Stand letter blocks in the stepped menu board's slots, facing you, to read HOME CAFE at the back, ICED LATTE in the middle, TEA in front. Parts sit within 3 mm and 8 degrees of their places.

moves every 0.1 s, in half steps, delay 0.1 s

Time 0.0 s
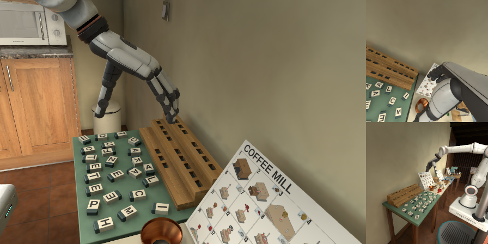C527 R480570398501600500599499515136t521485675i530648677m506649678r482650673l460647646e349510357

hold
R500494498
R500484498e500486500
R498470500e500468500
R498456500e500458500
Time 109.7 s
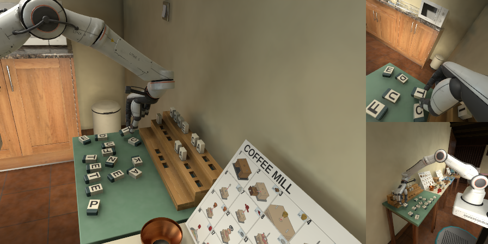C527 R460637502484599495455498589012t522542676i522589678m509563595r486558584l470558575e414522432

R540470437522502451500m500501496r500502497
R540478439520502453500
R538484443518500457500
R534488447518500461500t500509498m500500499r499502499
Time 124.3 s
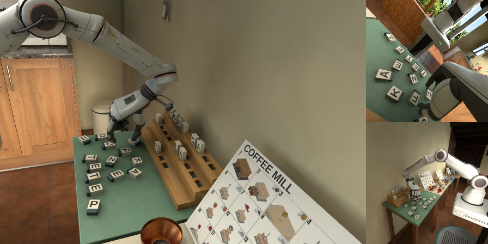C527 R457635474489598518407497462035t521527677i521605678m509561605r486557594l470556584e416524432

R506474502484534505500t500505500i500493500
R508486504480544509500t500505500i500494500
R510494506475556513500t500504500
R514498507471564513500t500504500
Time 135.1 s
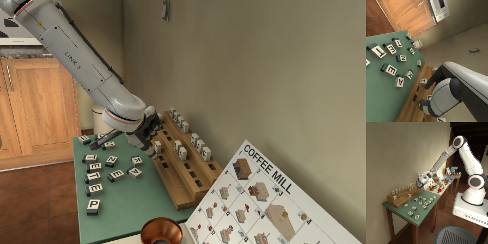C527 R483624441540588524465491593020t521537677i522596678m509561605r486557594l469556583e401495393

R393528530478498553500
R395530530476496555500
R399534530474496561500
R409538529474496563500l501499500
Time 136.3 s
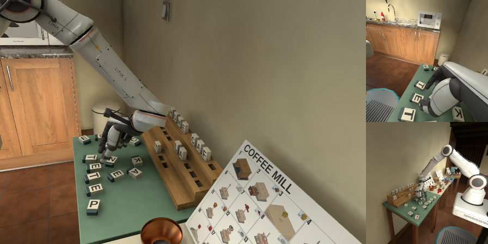C527 R443638450455589487466497594020t521537677i522596678m509561605r486557594l470555584e417512410

R492514498
R486532495
R488538496
R496534496
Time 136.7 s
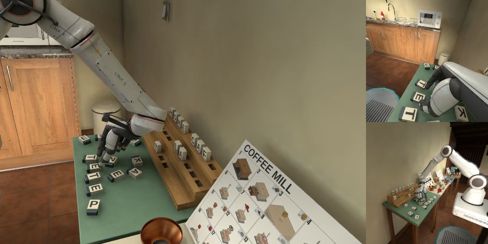C527 R441643450455589487466496594020t521537677i522596678m509561605r486557594l470555584e417513410

R500524498
R500516498
R498508500
hold
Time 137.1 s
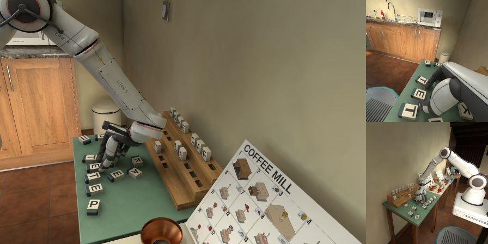C527 R441648450455589487466496594020t521537677i522596678m509561605r486557594l470555584e420517410

hold
hold
Rt500505500i500496500
hold
Rt500505500
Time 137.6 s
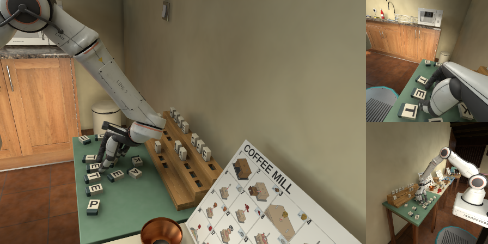C527 R441648450456589487466497594019t521538677i522596678m509561605r486557594l470555584e420517410

Rt500505500i500496500
Ri500496500
R500498498t499500500i500499500
Rt500503499i500497499m500500499r500500499
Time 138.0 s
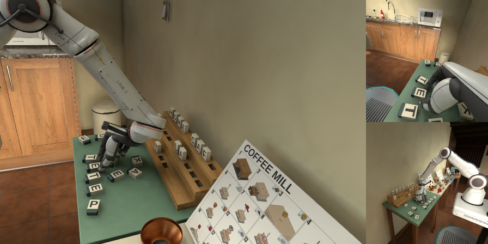C527 R441648450456589488466496594012t522543677i522592678m509562605r486557594l470555584e420517410

Rt500507498i500494498m500500496r500500496l500501497
Rt501511497i501491497m500499495l501501496
Rt501510497m500500495r500500496
R500492498500500498500i501491498m500500495r500500496l501501496
R506478496502500496500m500500495r500500496
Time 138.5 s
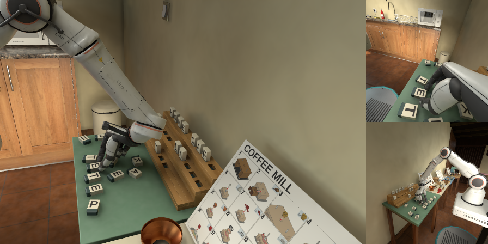C527 R441648450456589488466496594010t522544676i522591677m509561601r486557590l470556581e420517410

R518464493504500490500m500500496r500501496l500501497
R535454487509500480500m500500496r500501496l500501497
R557446480513502468500m500500496r500501496l500501497
R575444475518502461500m500500496r499501496l500501497
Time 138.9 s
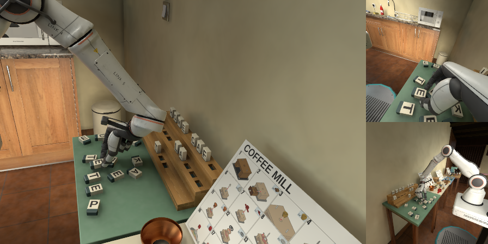C527 R446642448463593491466496594010t522544676i522591678m509562595r486558585l470557577e416511408

R587444471520500457500m500501496r499501497l500501497
R591450469520500457500
R593454470518502459500m500502498r500502498
R593458470515502463500
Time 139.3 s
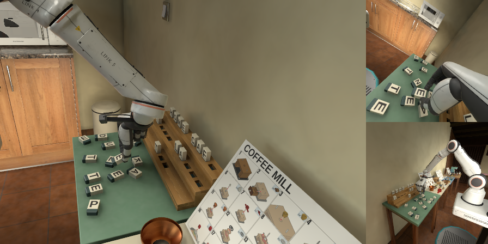C527 R466630443494600505466493594011t522545676i522591678m509563590r486559581l469559573e409502400

R597460470515500463500
R595466470515500463500
R595468470515502463500
R597470470518502461500
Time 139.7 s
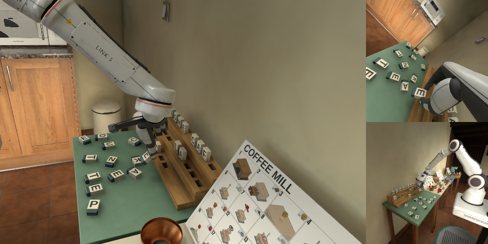C527 R489622437522596516464492593011t522545676i522591678m510564589r486560580l469559572e408501394

R599472470518502459500
R599476468518502457500
R597480470522502453500
R595486470524502447500
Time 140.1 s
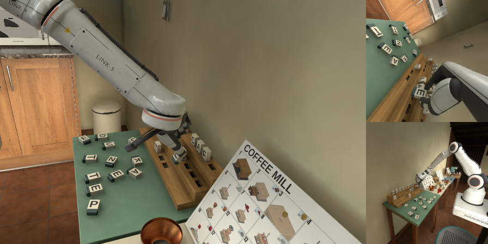C527 R512615431549583528462491592011t522545676i522591678m510564589r486560580l469559572e412504388

R577494475524504447500
R553502482522504451500
R528508489518502461500
R510508494513502470500
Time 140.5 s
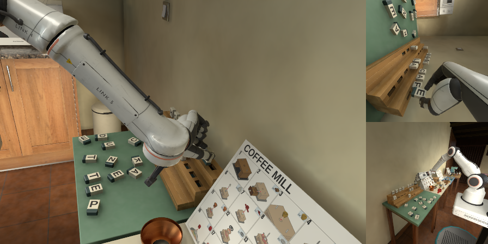C527 R531612426575554538460490591011t522545676i522591678m510564589r486560580l469559572e418512382

R500506500507502480500
hold
hold
R498498500
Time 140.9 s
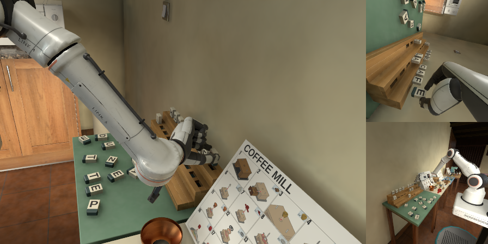C527 R533612425582540540460491591011t522545676i522591678m510564589r486560580l469559572e420515381

hold
R498504500504498502500
R500516500510496504500
R502522500510496504500
R500520500t500509498r499501499l500501500
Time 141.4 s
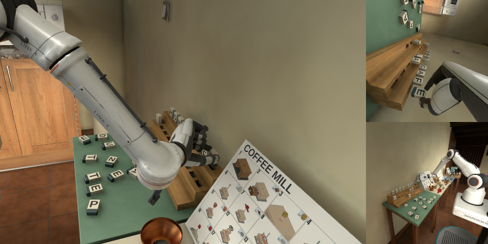C527 R533614425581540543459487590011t522545676i522591678m510564589r486560580l469559572e422518380

R498516500
R498516502
R498510502
hold
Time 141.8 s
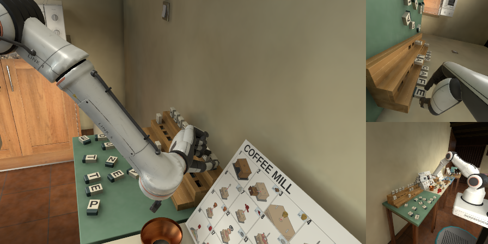C527 R533619426580540544458485590011t522545676i521591678m510564589r485561579l469560572e425521379

R498498500
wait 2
R498498500t500504499i501495499
R498500500t500499500i500499500
R498500498i500501500
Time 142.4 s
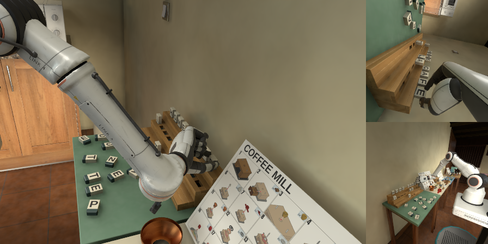C527 R533619426580540544458485590012t521544676i522591678m510564589r485561579l469560572e425522380

Rt500498500i500502500
R498498496t500498500i500502500
R494496494t500497500i500503500
R484492489
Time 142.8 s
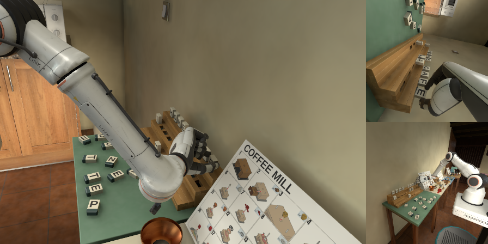C527 R533619425580540544458485590016t521542676i522594678m510564589r485561579l469560572e425522379

R474490491498500500500
R462488501490492500500t500498500i500499500m500498507r500498506l501497504
R453490514480482499500t500498500i500499500m500499508r500498505l500498504
R447492534468472501500i499500500m499499508r501497510l500498506
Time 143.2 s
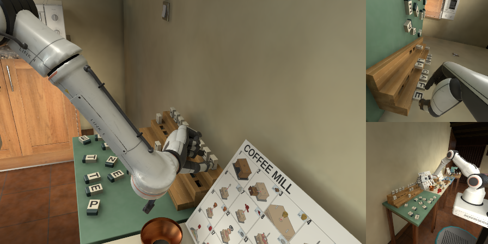C527 R527618424579542545454490588018t521539676i522595678m510562593r485559582l469558575e422518379

R440498550456464502500i500501500l500499503
R431502565446456504500t500499500m500500503r500500505l502497505
R423504579442450504500m500500503r500500503l502498504
R419506589442452504500i500499500m500500503r500500503l501499505
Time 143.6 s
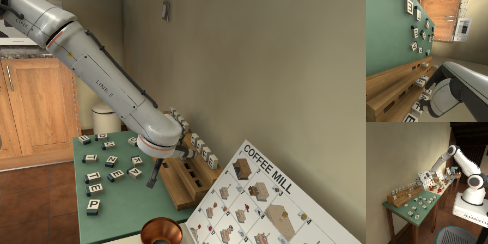C527 R513619436565558549431517571020t521538676i522597678m509562599r486558590l469555580e416509386

R416510593442454504500m500500503
R416512595444456502500m500500503r500500502
R416514599446454502500m500500503
R416518601448456504500m500500503
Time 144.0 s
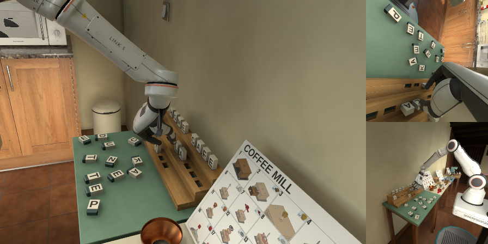C527 R494623456548578540413538531020t521538676i522596678m509562602r486557594l470555584e409503403

R416520601446456504500m500500503
R414522603444454502500
R416524601444454502500
R420526597442452502500
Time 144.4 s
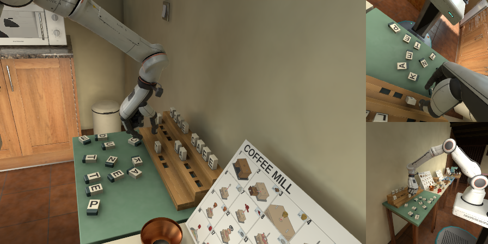C527 R476629477536591519410539483020t521538676i522596678m509561605r486557594l470555584e405506423

R428528591442452502500
R437528580444452502500
R450526562446454500500
R462522545452458498500
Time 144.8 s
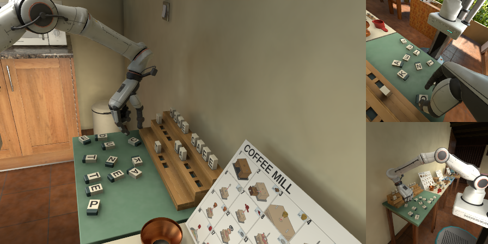C527 R462634494532594491423520439020t521538676i522596678m509561605r486557594l470555584e402525449

R475518529460466498500
R487512514468474499500
R494510506476480499500
R498506500488488500500
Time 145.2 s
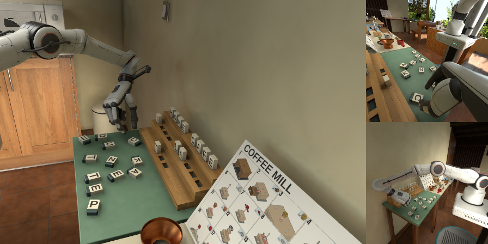C527 R458637499536589473441500420020t521538676i522596678m509561605r486557594l470555584e397547464

R498502498496496500500
hold
R498500498
R498500498
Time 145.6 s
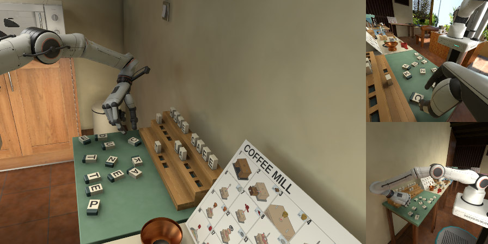C527 R458638500537588471443497418020t521538676i522596678m509561605r486557594l470555584e396552465

R502514494
R508530490502502500500
R508538490
R504532494500500500500
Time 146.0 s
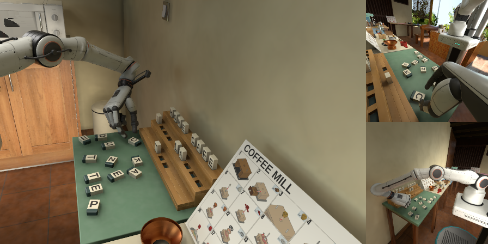C527 R459642499537588471443497418020t521538676i522596678m509561605r486557594l470555584e397554465

R498526498
R498516500
R498508500
hold
